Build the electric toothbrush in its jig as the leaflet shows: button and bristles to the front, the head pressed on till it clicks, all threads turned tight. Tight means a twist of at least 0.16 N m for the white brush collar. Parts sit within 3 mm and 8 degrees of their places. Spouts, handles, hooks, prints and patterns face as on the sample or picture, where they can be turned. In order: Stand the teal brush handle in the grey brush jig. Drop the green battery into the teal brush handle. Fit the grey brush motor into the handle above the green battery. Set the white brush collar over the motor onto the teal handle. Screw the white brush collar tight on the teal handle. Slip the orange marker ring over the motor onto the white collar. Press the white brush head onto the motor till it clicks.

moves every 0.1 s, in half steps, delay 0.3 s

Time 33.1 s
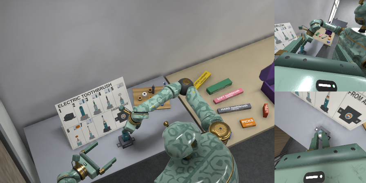C551 R475901511459590513531501595012e556856546 L458847449571507570570498428110e439897367

R502498499
R502498499
hold
hold
hold
hold
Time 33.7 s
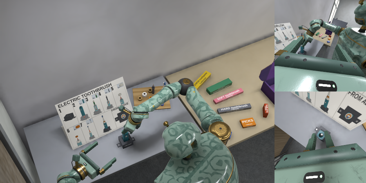C551 R475901511459590513531501595028e556856546 L458847449571507570570498428110e439897367

hold
hold
R503484501
R504470505500502500500
R511466519500506500500
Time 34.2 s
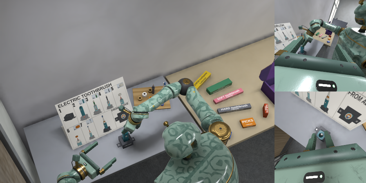C551 R475901511459590513531501595028e556856546 L458847449571507570570498428110e439897367

R520470538500510500500
R531484563500514500500
R540500583500520500500
R546506592500522500500
R546508594500524500500
